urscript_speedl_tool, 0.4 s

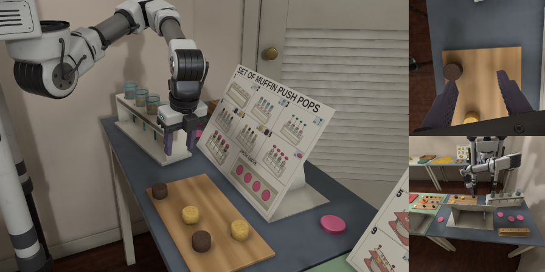R -63 411 757, -13 98 17, 82 0 57, 53. Base. Camera 550, 0 45 89, 100 0 0

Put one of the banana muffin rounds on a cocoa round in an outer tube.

speedl(in_tool([-0.210, -0.072, 0.065, 0.00, 0.00, 0.00]), a=5)
rq_move(133)
set_base([0.000, 0.000, 0.000])
